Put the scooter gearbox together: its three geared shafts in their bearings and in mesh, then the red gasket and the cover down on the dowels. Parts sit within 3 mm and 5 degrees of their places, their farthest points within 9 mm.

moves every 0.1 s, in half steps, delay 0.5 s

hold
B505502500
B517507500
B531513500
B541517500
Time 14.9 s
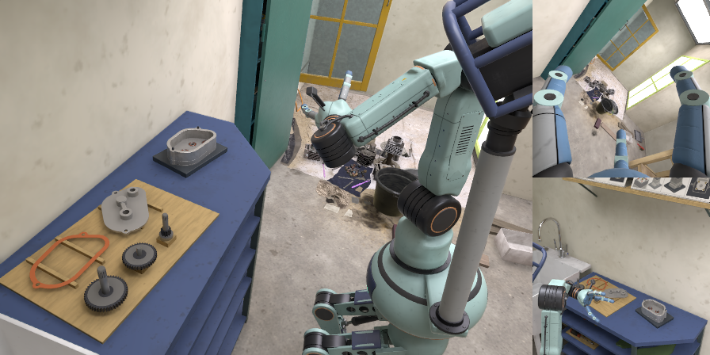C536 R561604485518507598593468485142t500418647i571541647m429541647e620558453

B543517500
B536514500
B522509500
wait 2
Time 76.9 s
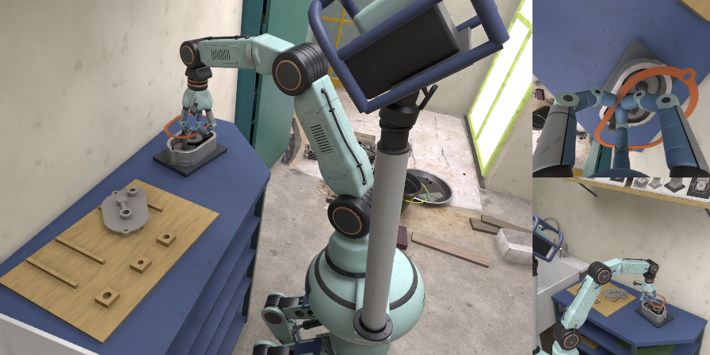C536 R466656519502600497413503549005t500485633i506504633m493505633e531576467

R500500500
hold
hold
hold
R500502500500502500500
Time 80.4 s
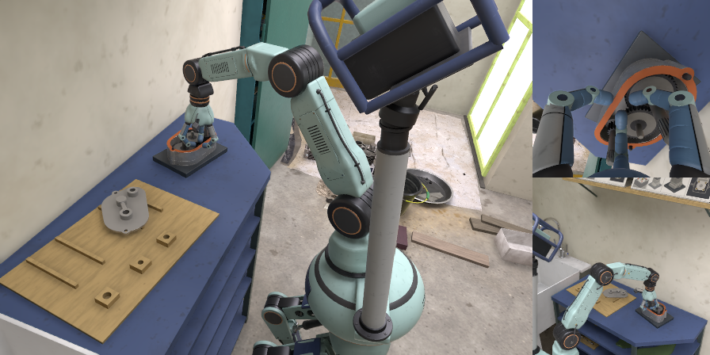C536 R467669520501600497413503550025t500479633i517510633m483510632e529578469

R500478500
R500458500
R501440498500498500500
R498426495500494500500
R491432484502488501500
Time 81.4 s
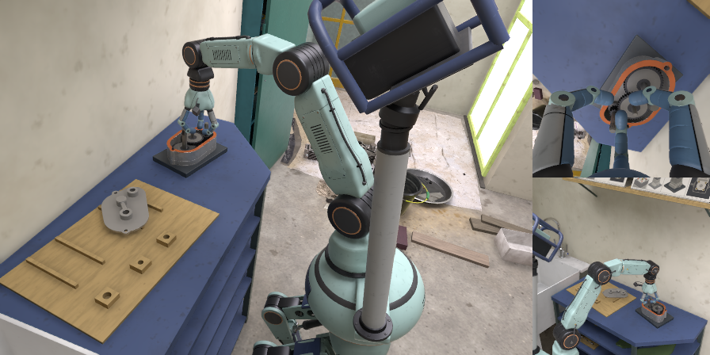C536 R466654520501600497412502547024t500480633i517510633m483510632e531575467

R498500495
hold
hold
hold
Rt500497502i502501502m498501502
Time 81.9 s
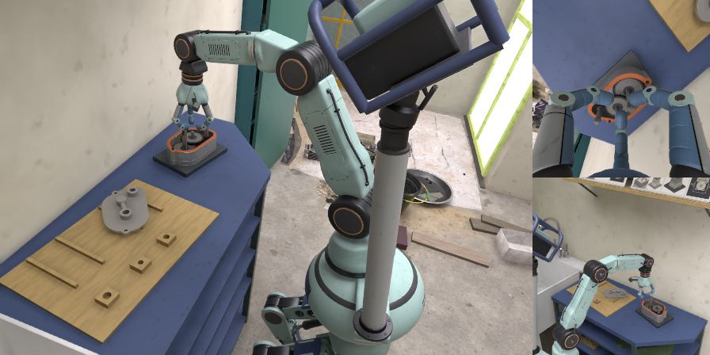C536 R462648512500600500403500526024t500480633i517510633m483510632e533573462

Rt500485510i513507511m487508511
Rt500467516i533519517m467519517
Rt500452513i547527512m453527512
Rt500452504i542524503m458524503
Ri526515497m474515497
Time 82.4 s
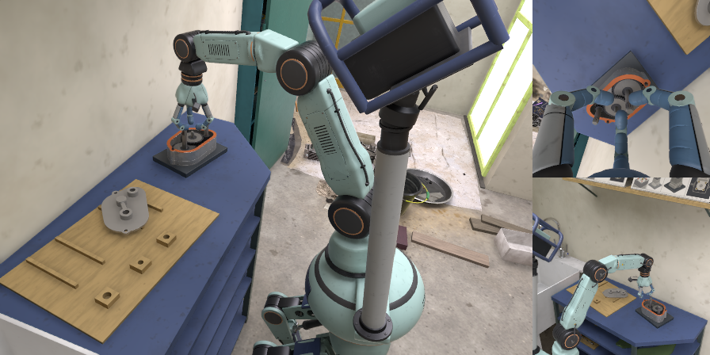C536 R462648512500600500403500525024t500480633i517510633m483510632e533573462

hold
Rm496502499
hold
hold
R499500497504498506500t500513500i490494500m511494500
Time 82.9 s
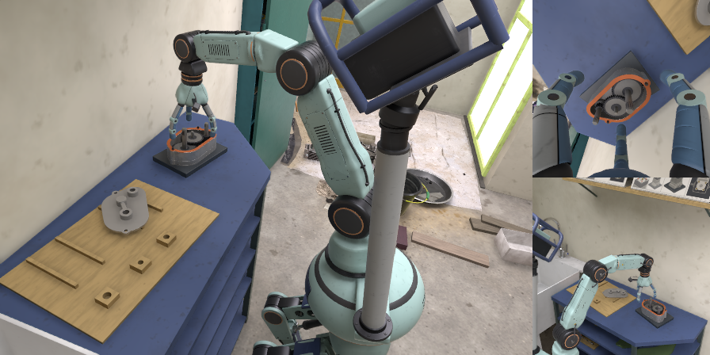C536 R462648512500600500403500525132t500427649i564537649m436537648e533573462

R496500492508496512500
R487498478514494520500t500512500i490494500m510494500
R478500462517492528500t500507500i491495500m509494500
R469500446519490530500t500505500i491495500m510494500
R462498435516490532500t500504500i491495500m510494500
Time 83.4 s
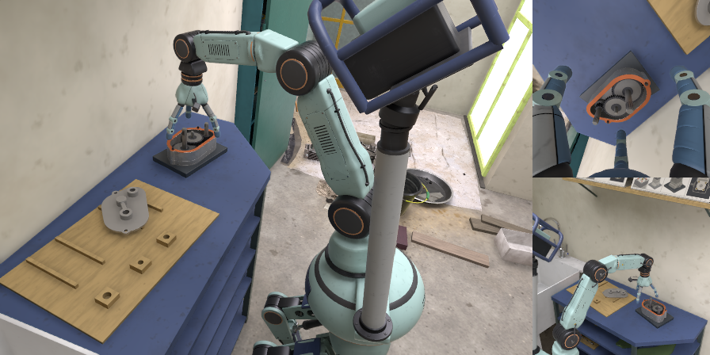C536 R462648512499600500403499525142t500418646i571541647m429541646e533573462

R456498428513490533500t500505500i491495500m510495500
R454500428512490532500t500507500i491495500m510494500
R453502425507490533500t500508500i490494500m510494500
R453500427505488527500t500508500i490494500m510494500
R453500427497488509500t500508500i490494500m510494500
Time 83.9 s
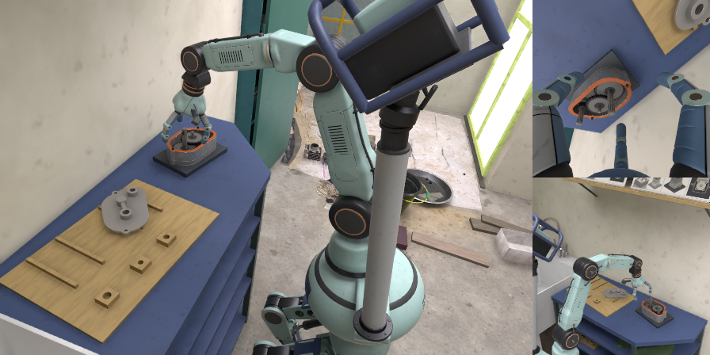C536 R456648503477596514405475516110t500435647i554531647m446531647e542566453

R450500428489490489500t500508500i490494500m511494500
R447504429488490476500t500508500i489494500m511494500
R447512429488490468500t500511500i489494500m511494500
R449528432489490466500t500512500i495497500m505497500
R450546432489490466500t500512500i495497500m504498500
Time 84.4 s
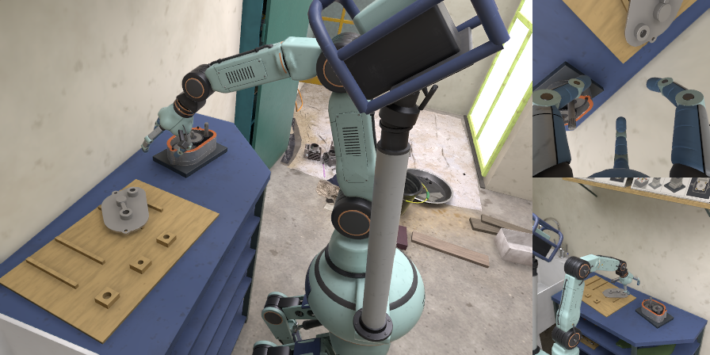C536 R443648483451586518414450504082t500445647i541524647m460523647e550562446

R457562443493490467500t500513500i497498500
R465568455495492468500t500503499i493496498m506496498
R478562473496492471500t500509496i485491494m514492494
R488548487498494478500t500504499i495497499m504498499
R495528496499496487500t500510498i492496497m507496497
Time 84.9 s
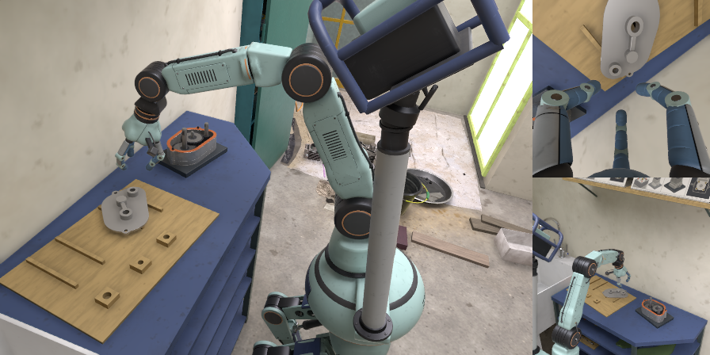C536 R430652463474596505404474500052t500460647i528516647m474515647e533570447

R498512499t500500502i508505503m492505503
hold
hold
hold
Rt500499500
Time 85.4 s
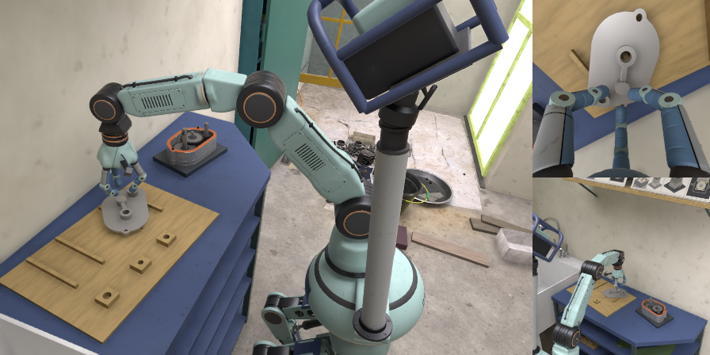C536 R424667454499600500400499494029t500472645i517510644m483510644e510587446

hold
hold
R500502500
R497506501
R496516500
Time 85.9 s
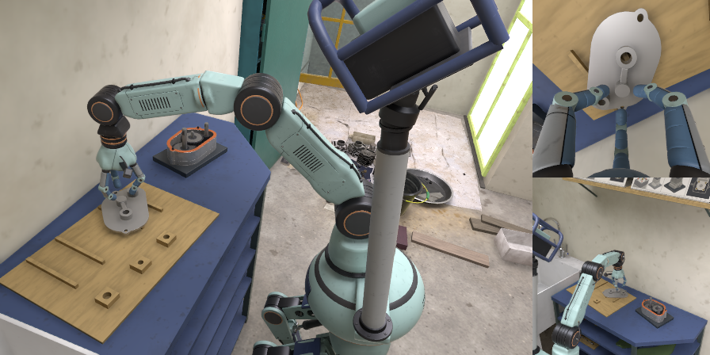C536 R424668454500600500400500493040t500472646i524514647m476514646e509589446

R496526500
R498532499
R500530500
R500520500
R500510500
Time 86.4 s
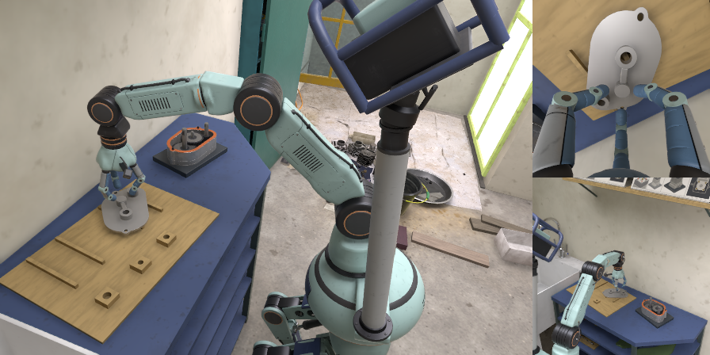C536 R423669455500600500400500493041t500472646i525514647m475514646e509589446

hold
hold
hold
R500502500t500505500i496497500m504498500
R500506500
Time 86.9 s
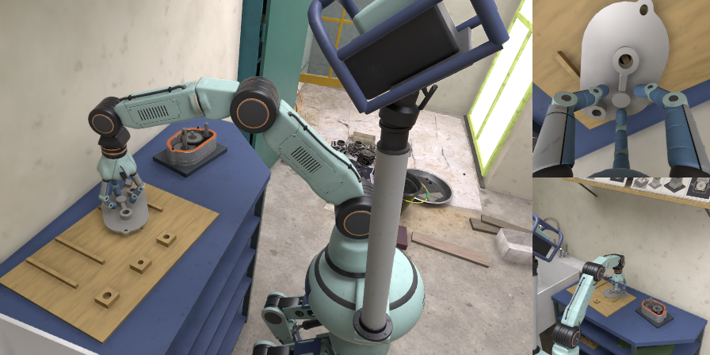C536 R423676454500600500400500494041t500472646i525514647m475514646e507591446

Ri496497500
Rt500505500i496498500m504498500
Rt500504500i496498500m503498500
Rt500504500i496498500m503498500
Rt500505500i496497500m504497500
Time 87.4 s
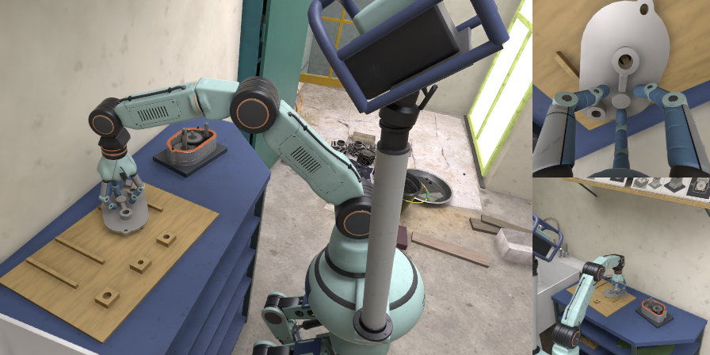C536 R423676454500600500400500494038t500474646i523514647m477514646e507591446

Rt500500501i495497500
Rt500499500i500500499m504498500
Rt500505497i493496496m506497497
R499498502t500516493i483490490m516491491
R500492500t500522489i474485484m524486484
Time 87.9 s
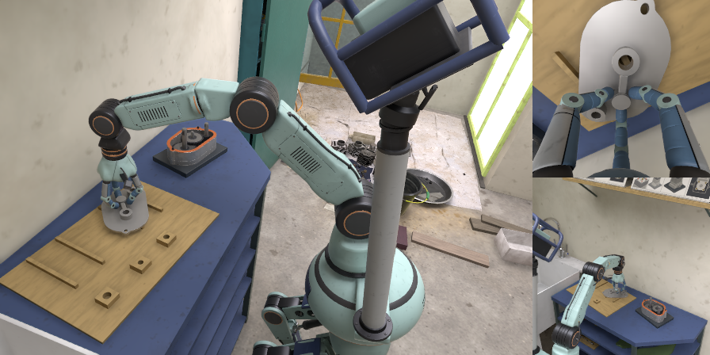C536 R423677454500600500400500494026t500480647i518510647m482511646e507591447

R500476500500502500500t500518491i478488487m520488487
R503458503t500519490i476487485m523486485
R508440514500506500500t500521488i474486482m525485482
R512428526500512500500t500522487i473485481m526484481
R521424546500516500500
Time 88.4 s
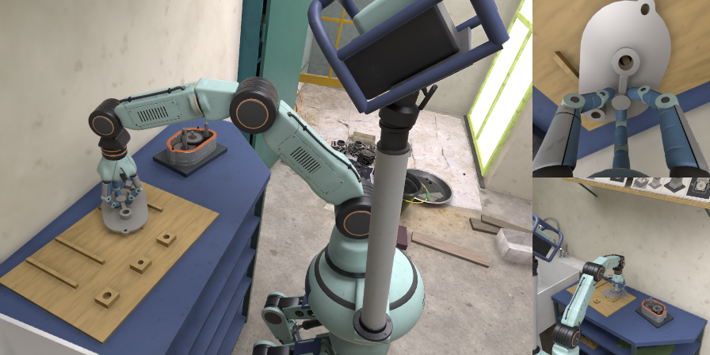C536 R423677455500600500400500494021t500482646i516509646m484510646e507591447

R530424562498520499500m526484482
R536426575498522499500t500522488
R537434578500522500500
R538450580501522498500
R538464582501524498500
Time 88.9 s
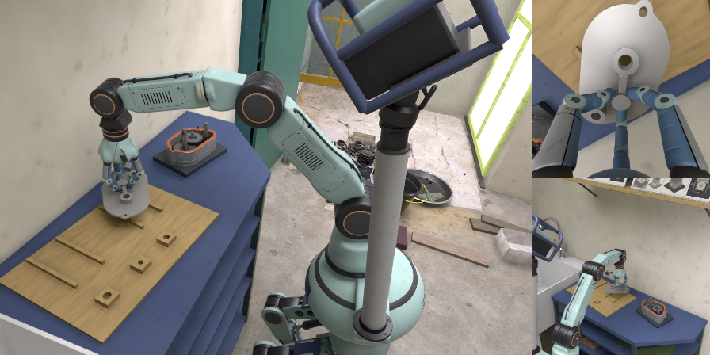C536 R425663459500600500400500500019t500483646i516508646m484509645e510588447

R538482582500524500500
R538492582500522500500
R538498582501522498500
R538500582501522498500
R537500580500522500500
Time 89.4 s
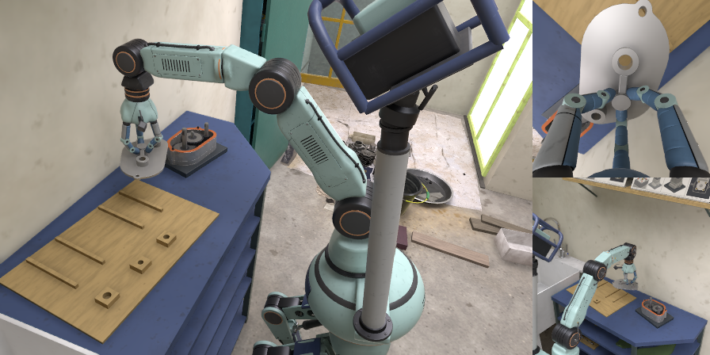C536 R434646479500600500402500520019t500483646i516508646m485509645e517582454

R537498580500522500500i472486481
R538498582502522501500
R538498582502522501500
R538498580500524500500
R535498577501522498500
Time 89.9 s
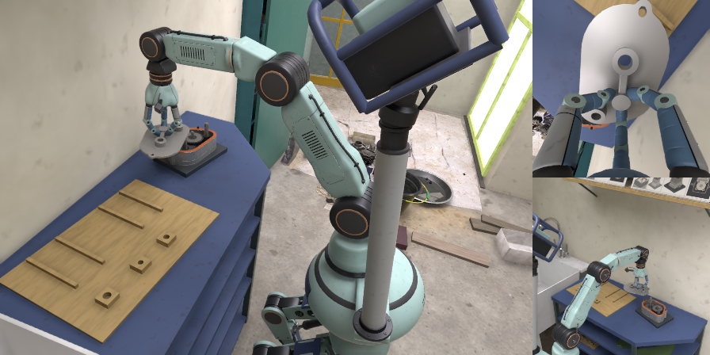C536 R444645502500600500409500541019t500483646i516508646m485509645e522580462

R531498571501522498500
R527498555500520500500
R518500537500514500500
R510500519500506500500
R504506508
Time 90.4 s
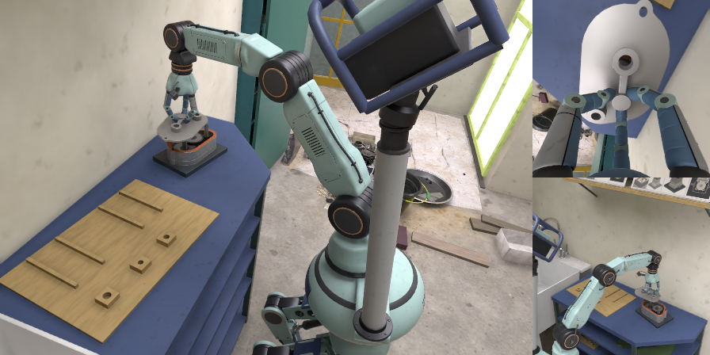C536 R454645524500600500420500560019t500483646i516508646m484509645e524582471

R500508500
R500506500
R500502500i472487482m525483482
hold
R501500498
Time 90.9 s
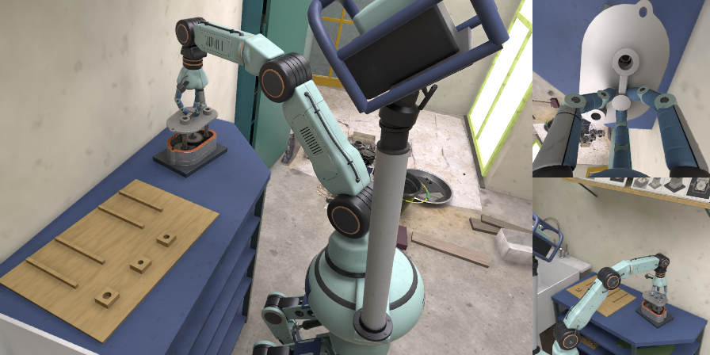C536 R459645535500600500428500569019t500483646i516508646m484509645e524586477

hold
hold
hold
R498500499496500499500
R498502499494500500500
